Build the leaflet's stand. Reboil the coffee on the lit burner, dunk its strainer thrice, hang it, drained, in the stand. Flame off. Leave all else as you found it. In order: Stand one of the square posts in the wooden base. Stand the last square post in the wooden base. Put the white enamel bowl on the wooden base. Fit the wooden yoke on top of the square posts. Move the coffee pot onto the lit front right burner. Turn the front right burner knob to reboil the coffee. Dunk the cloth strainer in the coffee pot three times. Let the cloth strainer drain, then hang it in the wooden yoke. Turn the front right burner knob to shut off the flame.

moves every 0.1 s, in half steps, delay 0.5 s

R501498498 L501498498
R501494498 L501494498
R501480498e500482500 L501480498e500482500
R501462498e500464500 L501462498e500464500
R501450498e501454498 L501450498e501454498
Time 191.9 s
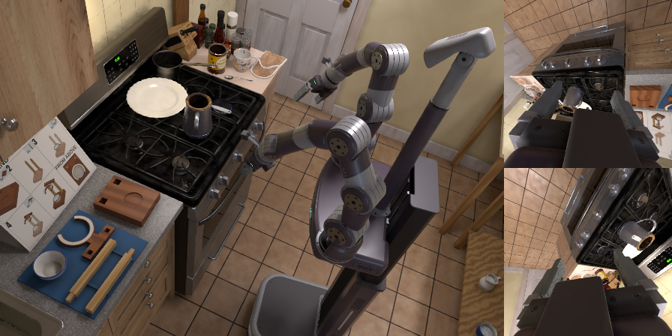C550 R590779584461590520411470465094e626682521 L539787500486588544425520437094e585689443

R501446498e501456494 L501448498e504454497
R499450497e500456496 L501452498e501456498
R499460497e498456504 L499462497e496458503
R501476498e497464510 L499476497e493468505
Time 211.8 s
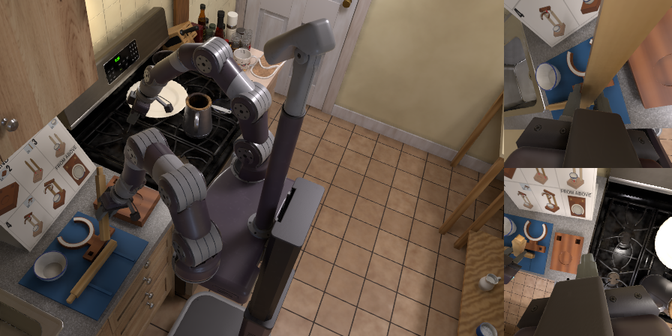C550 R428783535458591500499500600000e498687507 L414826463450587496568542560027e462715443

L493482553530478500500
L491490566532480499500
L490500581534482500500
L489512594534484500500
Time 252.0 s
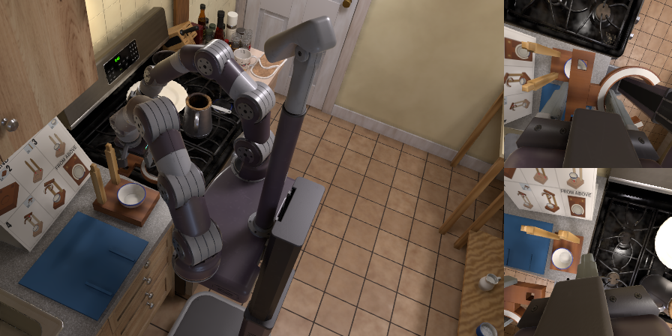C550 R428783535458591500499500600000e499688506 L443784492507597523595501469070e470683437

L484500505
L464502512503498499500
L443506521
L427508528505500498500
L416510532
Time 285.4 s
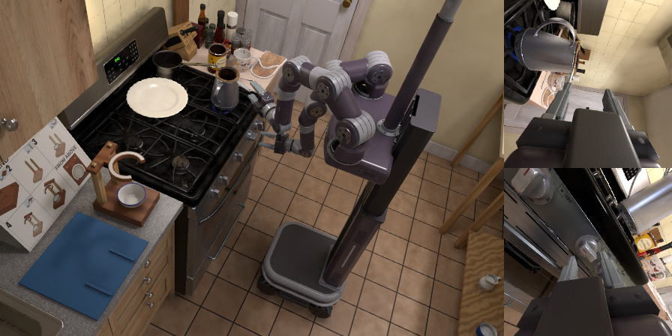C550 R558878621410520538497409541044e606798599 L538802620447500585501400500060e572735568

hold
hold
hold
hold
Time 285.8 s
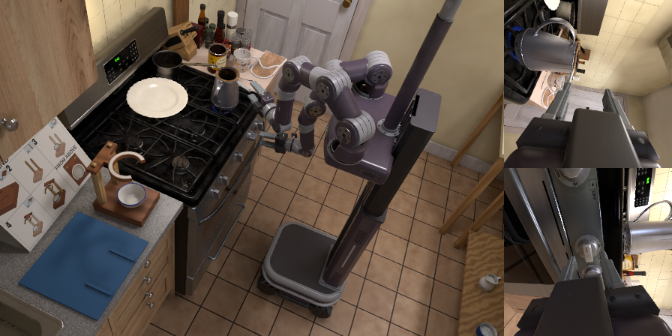C550 R558878621410520538481402507044e605798599 L538802620447500585501400500060e572735568

hold
hold
hold
hold
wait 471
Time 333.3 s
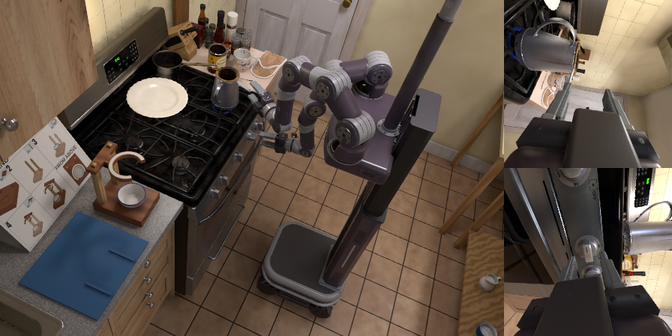C550 R558878621410520538481402507044e605798599 L538802620447500585501400500060e572735568

hold
hold
hold
hold
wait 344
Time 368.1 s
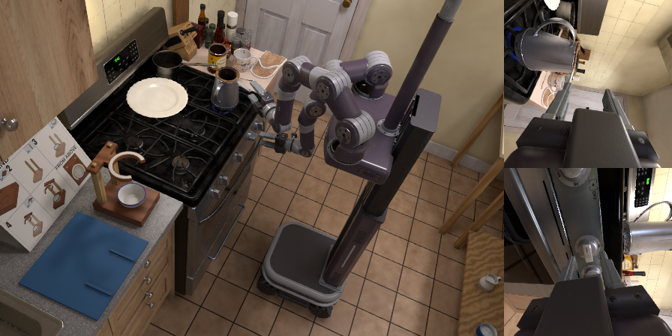C550 R558878621410520538481402507044e605798599 L538802620447500585501400500060e572735568

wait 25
L499514513
L496532532501500498500
L486542554
L476542569
L470532568
L468518558
L473506545
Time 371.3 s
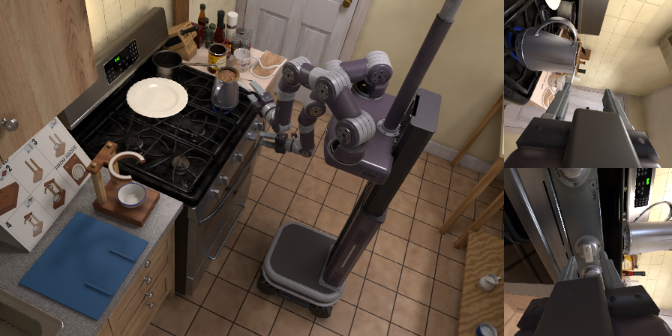C550 R558878621410520538481402507044e605798599 L537804622447500585500400500060e572736568

L480500532
L490498518
hold
hold
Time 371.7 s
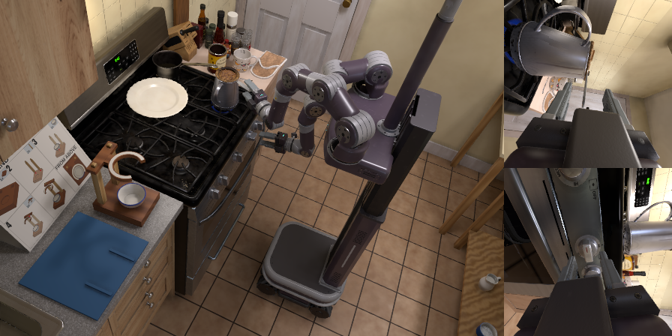C550 R558878622410520538481402507044e605798599 L531813637447500585500400499060e574748573

L501498498500500500460
L501498498500500500460
L501498498500500500460
L501496498500500500476
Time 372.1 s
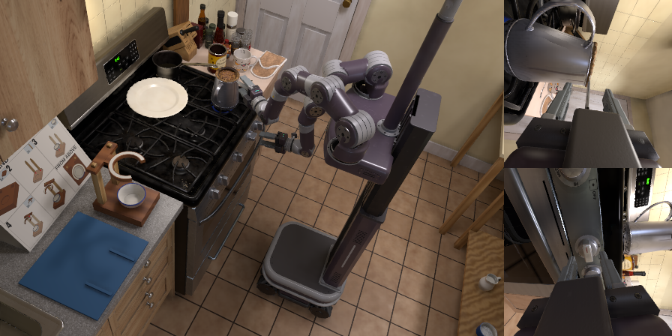C550 R558878621410520538481402507044e605798599 L528813642447500585500400500060e574750574

hold
hold
hold
hold
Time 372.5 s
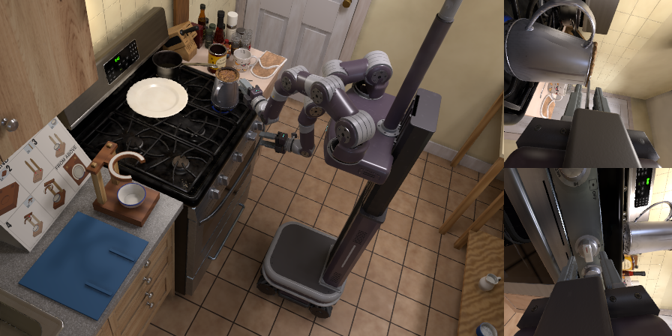C550 R558878621410520538481402507044e605798599 L528813642447500585500400500018e574750574

hold
hold
L502498496
hold
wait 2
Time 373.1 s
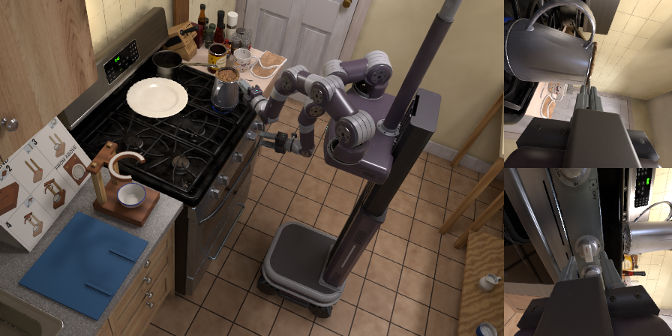C550 R558878621410520538481402507044e605798599 L528813642447501585499400500006e574749574

L501484498501500503500
L501468498
L500442500
L500420500
L500398500
L500386500
L500380500
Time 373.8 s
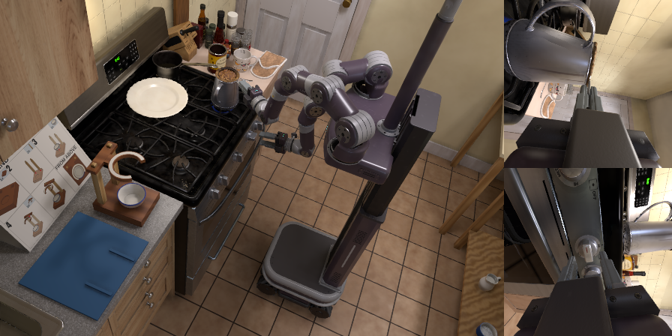C550 R558878621410520538481402507044e605798599 L528812642447500585500400500006e574749573

L500382500
L500392500
L502406501
L502432501
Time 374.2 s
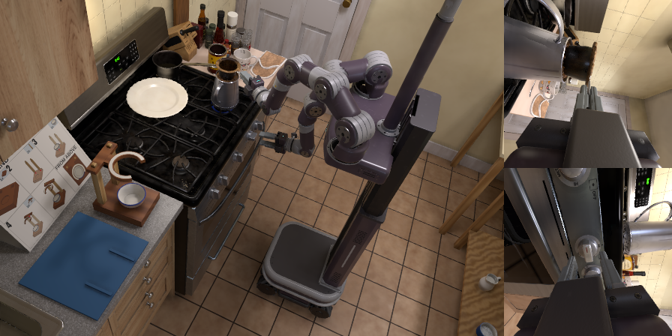C550 R558878621410520538481402507044e605798599 L528797642447501585500400501006e574734572

L501456498
L501478498
hold
hold
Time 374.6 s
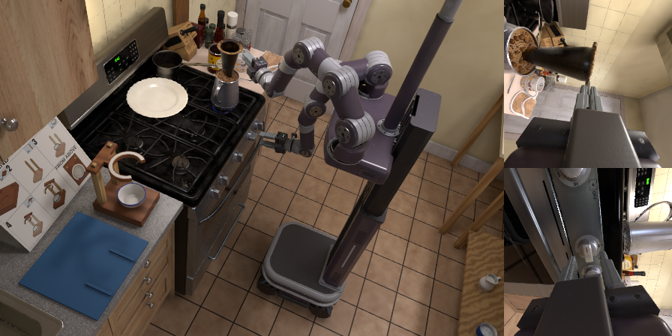C550 R558878621409520538481402507044e605798599 L528772642447500585500400500006e579710566

hold
L504510497
L504526497
L502550496
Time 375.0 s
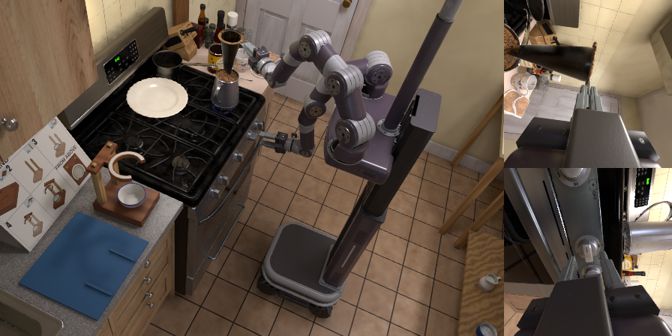C550 R558878621410520538481402507044e605798599 L528764642447500585500400500006e580706564

L502572496
L502592496502500501500
L502604496
L505612496
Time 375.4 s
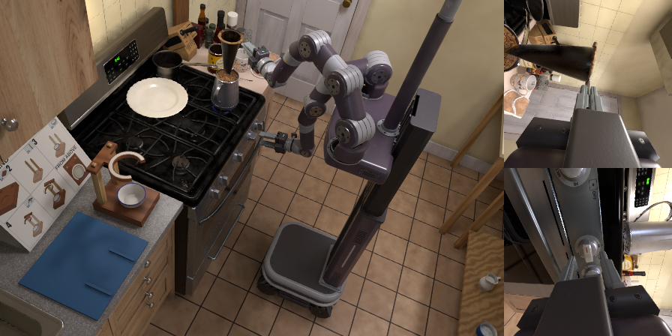C550 R558878621410520538481402507044e605798599 L528765642447500585500400500006e580707565

L505612496
L505600496
L503582495
L503560495
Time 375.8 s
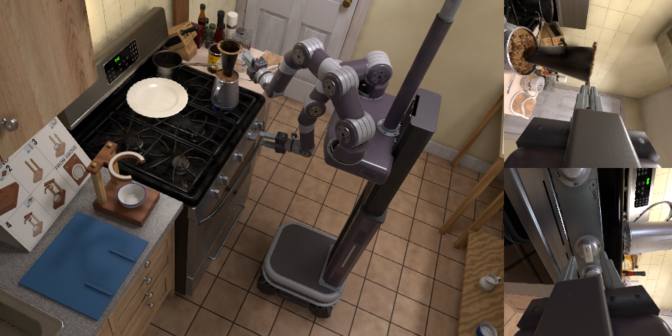C550 R558878621410520538481402507044e605798599 L528779642447500585500400500006e577719569

L502536496
L502504496
L504476497
L503444499
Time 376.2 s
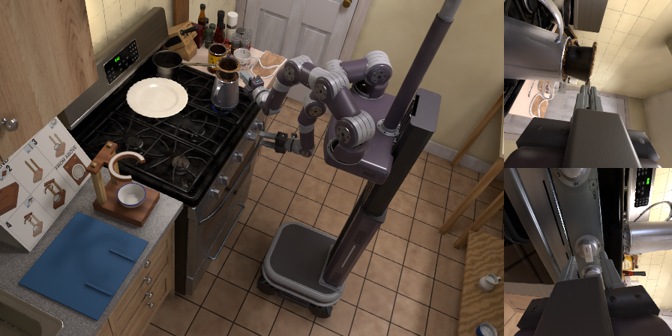C550 R558878621410520538481402507044e605798599 L528803642447499585500400499006e574740573

L500422500
L500400500
L500388500
Re498500499 L500380500e510398485
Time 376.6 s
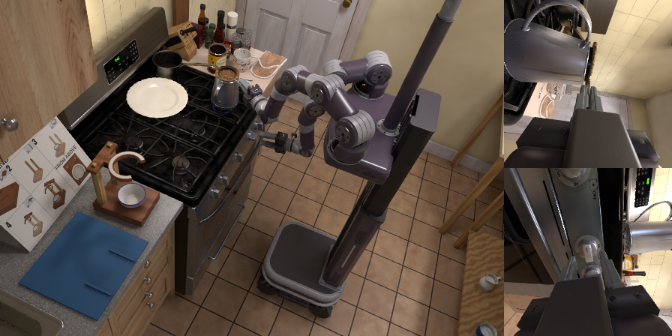C550 R558878621410520538481402507044e605798599 L528810642447500585500400500006e574746573

L500382500
L500392500
L500410500
L500432500
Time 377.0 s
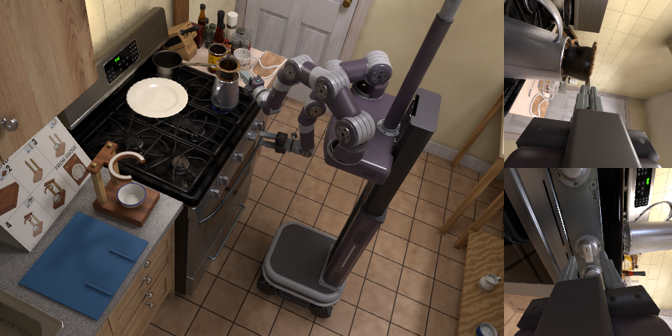C550 R558878621409520538481402507044e605798599 L528794642447500585500400500006e575729571

L500458500
L503490499
L503518499
L501548498
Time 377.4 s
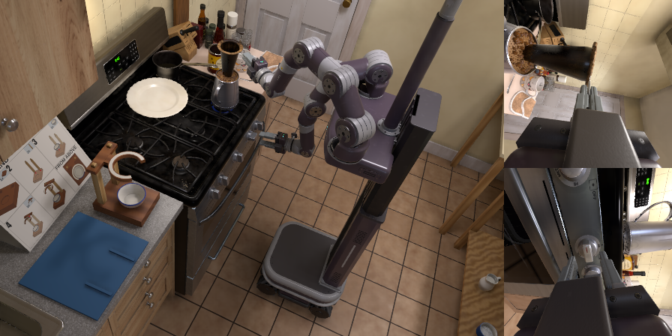C550 R558878621409520538481402507044e605798599 L528771642447500585500400500006e579710566

L502574496
L505594496
L505604496
L505610496
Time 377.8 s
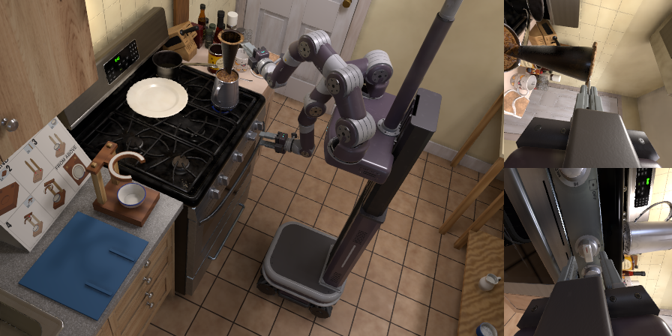C550 R558878621410520538481402507044e605798599 L528765642447500585500400500006e580707565

L503610495
L503600495
L503584495
L505560496
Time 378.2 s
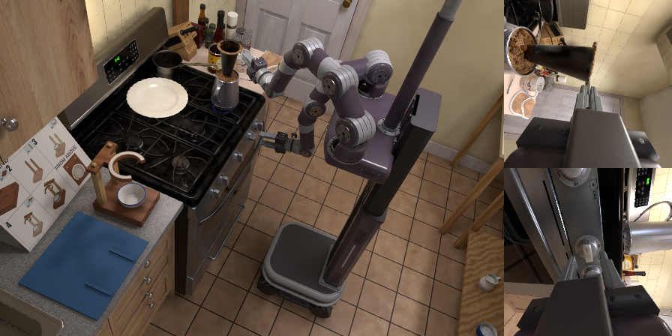C550 R558878621410520538481402507044e605798599 L527780642447500585500400500006e577719569

L504534497
L502504496
L501476498
L501446498
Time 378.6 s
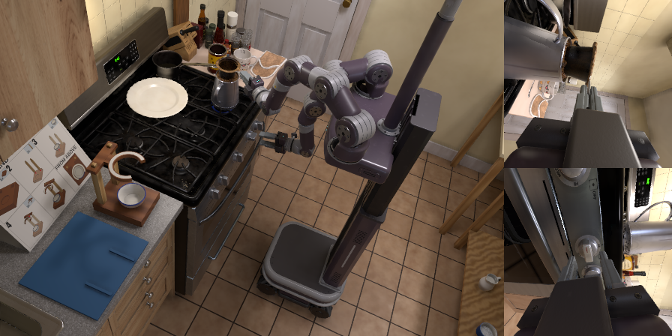C550 R558878621410520538481402507044e605798599 L527803642447499585500400499006e574740573

L500422500
L500400500
L500386500
L500380500
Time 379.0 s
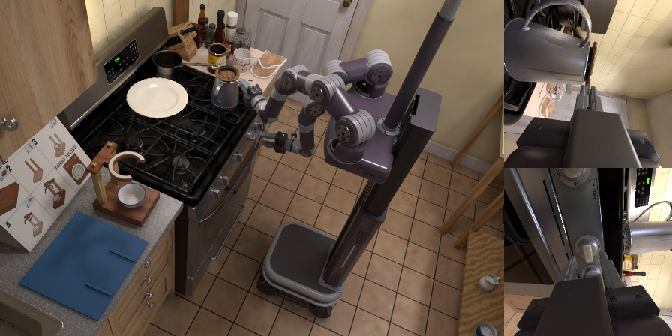C550 R558878621410520538481402507044e605798599 L528811642447500585500400500006e574746573

L500382500
L500392500
L502408501
L502432501
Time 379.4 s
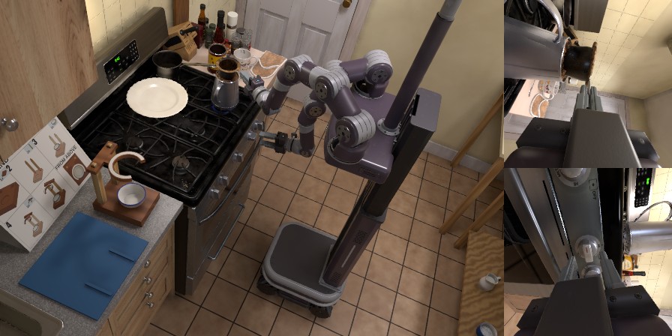C550 R558878621410520538481402507044e605798599 L528797642447500585500400500006e574734572

L500458500
L501490498
L501518498
L502550496
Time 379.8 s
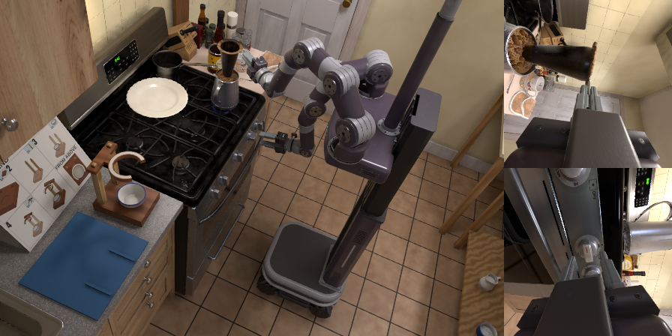C550 R558878621409520538481402507044e605798599 L528774642447500585500400500006e578714567

L504572497
L504592497
L505604496
L503612495
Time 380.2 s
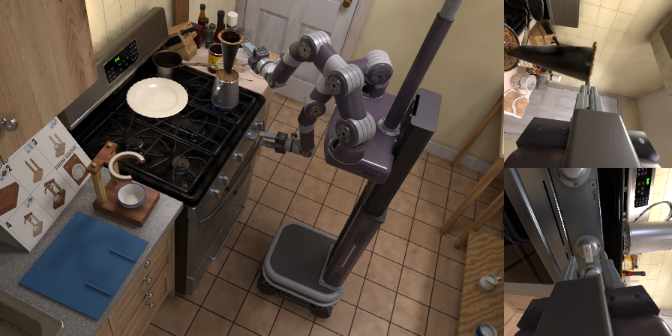C550 R558878621410520538481402507044e605798599 L528765642447500585500400500006e580707565

L503610495e482604520
L503600495e486592517
Re499500502 L505584496e492582510
R501498498 L505560496
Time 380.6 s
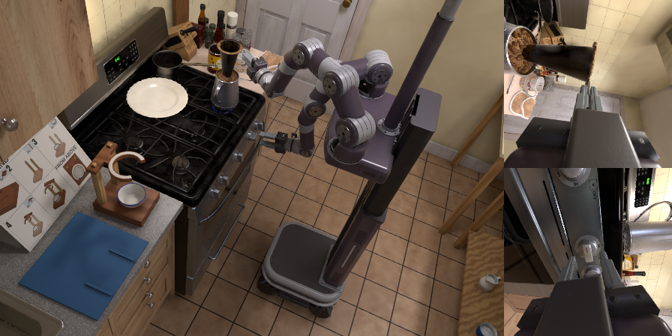C550 R558878621410520538481402507044e605798599 L527779642447500585500400500006e577719569

L505534496
L502502496
L501474498
L501446498
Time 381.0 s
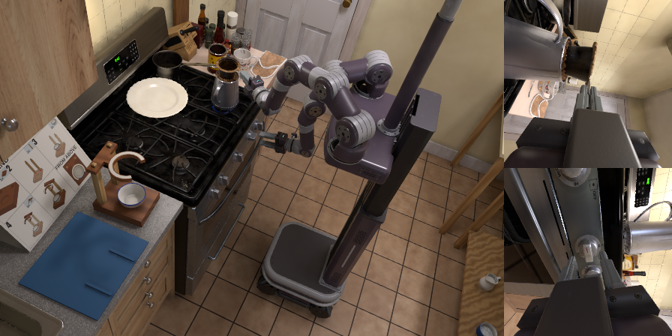C550 R558878621410520538481402507044e605798599 L527803642447500585500400500006e574740573

L500420500
L500400500
L500386500
L500378500
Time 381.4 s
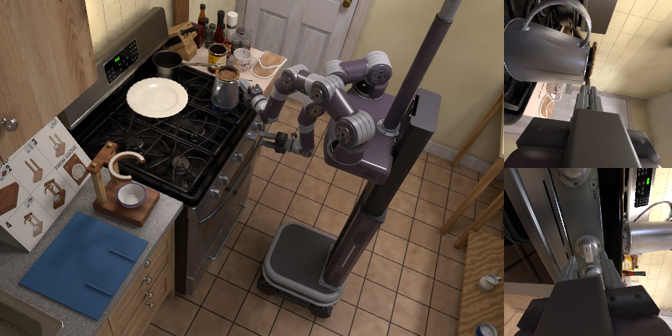C550 R558878621410520538481402507044e605798599 L528810642447500585500400500006e573746574

L500380500
L500390500
L500406500
L500432500
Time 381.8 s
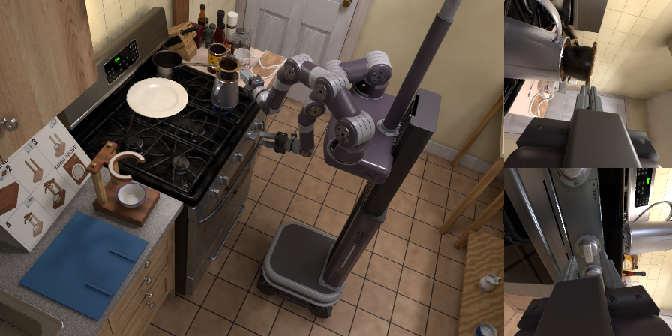C550 R558878621409520538481402507044e605798599 L528794642447500585500400500006e575728571

L503456499
L503478499
hold
hold
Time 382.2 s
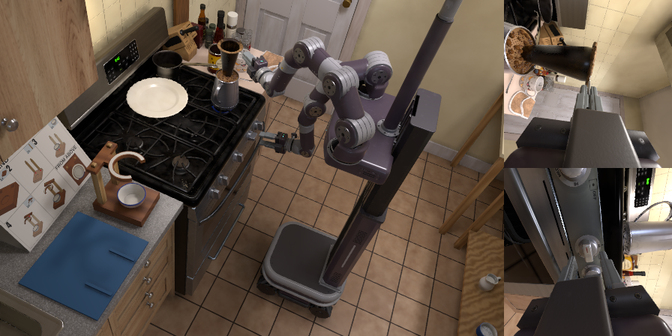C550 R558878621409520538481402507044e605798599 L528770642447500585500400500006e579709566

hold
hold
hold
hold
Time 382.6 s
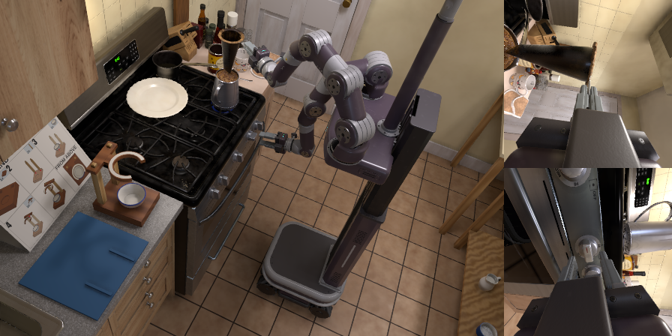C550 R558878621410520538481402507044e605798599 L528763642447500585500400500006e580705564

hold
L501496498
hold
hold
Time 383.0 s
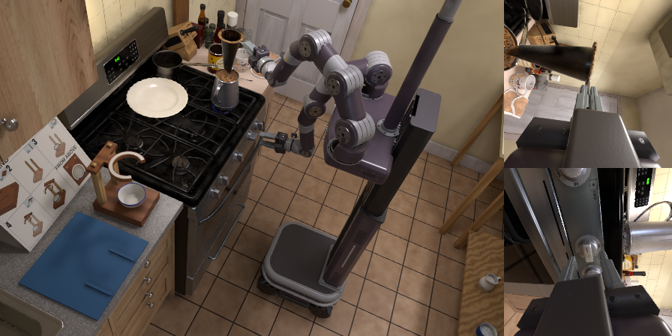C550 R558878621410520538481402507044e605798599 L528763642447500585500400500006e580705564

hold
hold
hold
hold
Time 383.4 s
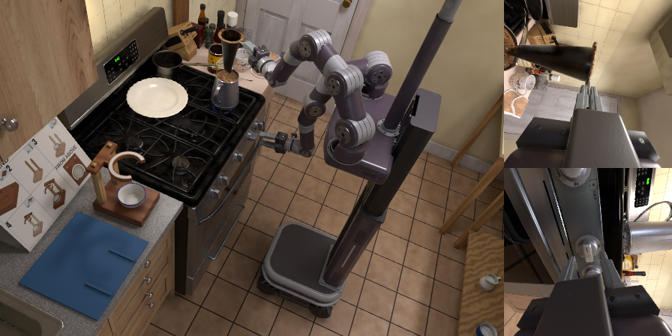C550 R558878621410520538481402507044e605798599 L528763642447500585500400500006e580705564

hold
hold
hold
hold
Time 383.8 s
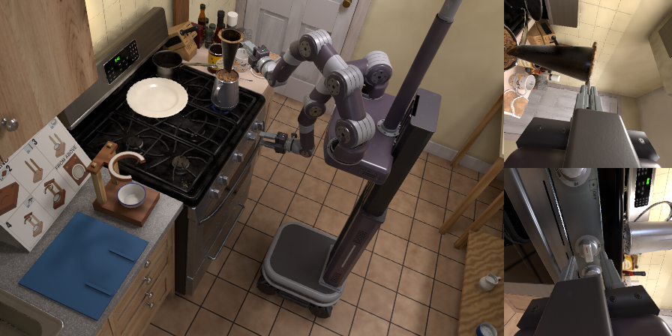C550 R558878621410520538481402507044e605798599 L528763642447500585500400500006e580705564

hold
hold
hold
hold
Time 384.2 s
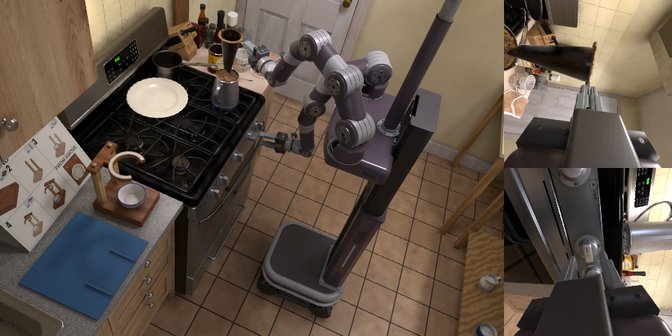C550 R558878621410520538481402507044e605798599 L528763642447500585500400500006e580705564

hold
hold
hold
hold
